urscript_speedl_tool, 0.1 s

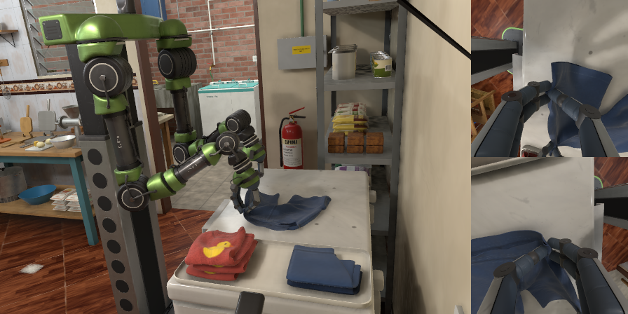R -16 543 1127, -13 98 15, -88 -18 45, 0, tips 0 -11 145, 12 6 147, -12 5 147. L 10 523 1314, -19 98 -1, 95 18 -23, 0, tips 0 6 145, 12 -6 147, -12 -5 147. Base. Camera 598, -3 30 95, 100 9 0

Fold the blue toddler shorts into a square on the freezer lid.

speedl(in_tool([-0.007, -0.034, -0.055, -0.04, 0.03, 0.00]), a=5) # right
rq_move(255) # right
set_thumb([0.000, 0.000, 0.000]) # right
set_index([0.000, 0.000, 0.000]) # right
set_middle([0.000, 0.000, 0.000]) # right
speedl(in_tool([-0.017, 0.044, -0.089, 0.03, 0.01, -0.02]), a=5) # left
rq_move(255) # left
set_thumb([0.000, 0.000, 0.000]) # left
set_index([0.000, 0.000, 0.000]) # left
set_middle([0.000, 0.000, 0.000]) # left
set_base([0.000, 0.000, 0.00])
